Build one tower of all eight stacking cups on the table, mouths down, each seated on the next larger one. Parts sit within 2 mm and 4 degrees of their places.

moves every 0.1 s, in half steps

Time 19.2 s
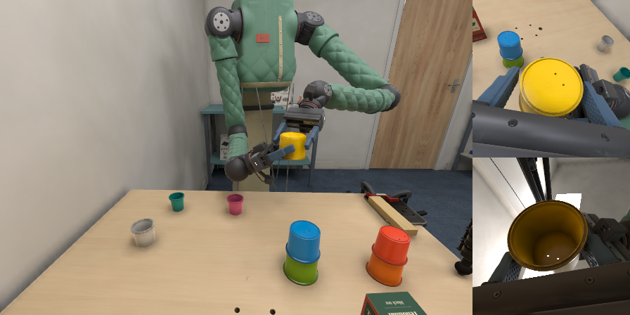C520 R544540397579449465540499591073e500570544 L539541396449557436422501563086e668520504

L496498501500500500497
hold
L498498502500500500497
hold
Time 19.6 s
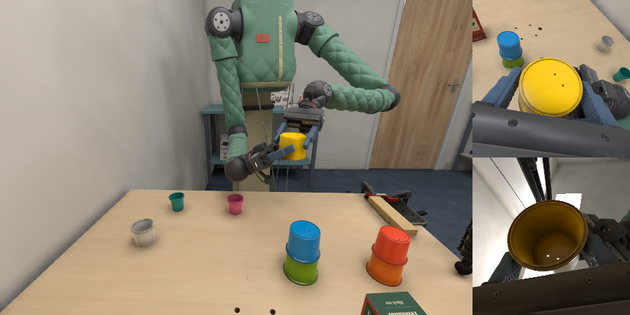C520 R544541397579449465540499591073e500570544 L539542396449557436422501563080e668520504

R498498502 L498498502500500500497
hold
L498498502500500500497
hold
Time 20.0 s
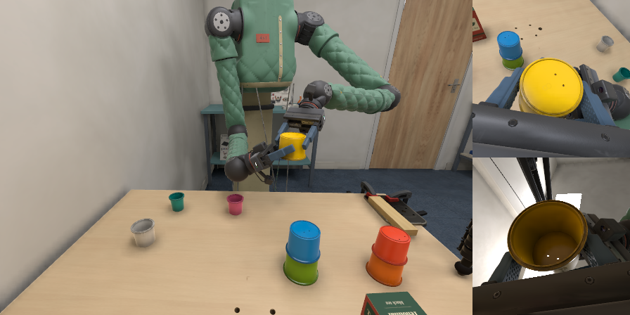C520 R544541397579449465540499591073e500570543 L539542396449557436422501563074e668520504

L497498504500500500497
hold
hold
L495498503500500500497
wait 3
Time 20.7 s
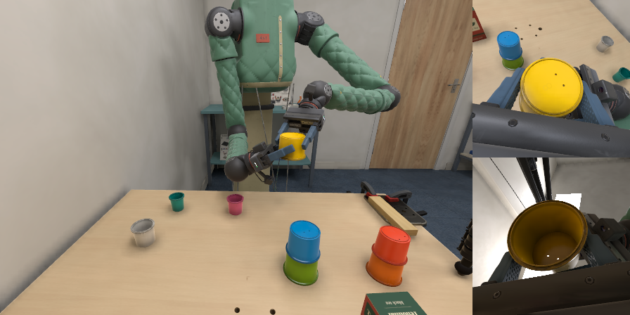C520 R544541397579449465540500592073e500570544 L539542396449557436422501563072e668520504

R498498500500500500528
hold
hold
hold
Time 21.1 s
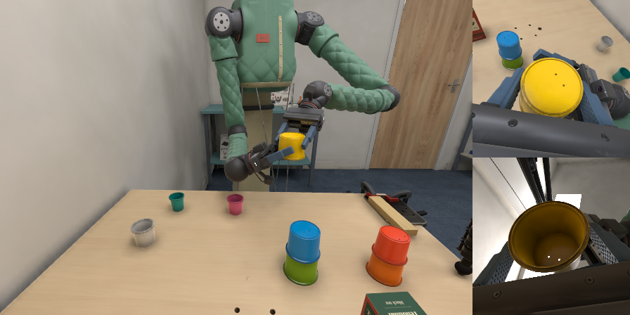C520 R544541397579449465540500592101e500570543 L539542396449557436422501563072e668520504

R488498508
R471502515
R446506527502500500500
R420512538508496499500 L498498502
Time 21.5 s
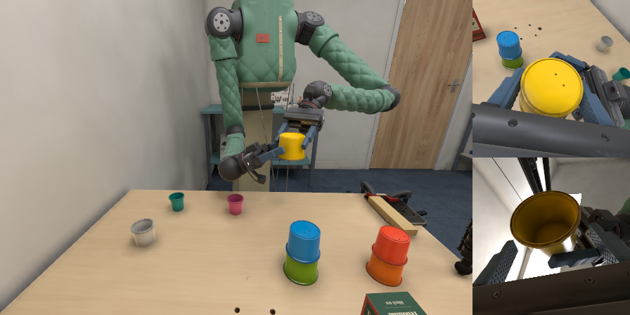C520 R537542401579450465540499592101e497570546 L539542396449557436422501563072e668520504

R417514544523490498500
R435516545543484498500
R460516539557480498500 L491502494
R473516536564480498500 L481510484e484494479
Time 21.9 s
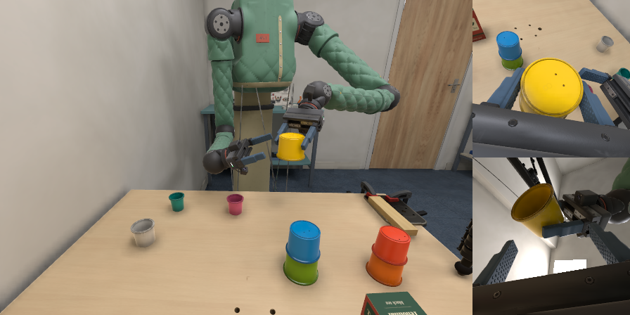C520 R525545409583462460529468590101e482572557 L538542395449557436422501563072e668520504

R480516533568482496500 L463526469e473482458
R482516533570486495500 L448546452498500500500e450488450
R482516533573490491500 L436564441e427508454
R480516533571492491500 L439584444500498500500
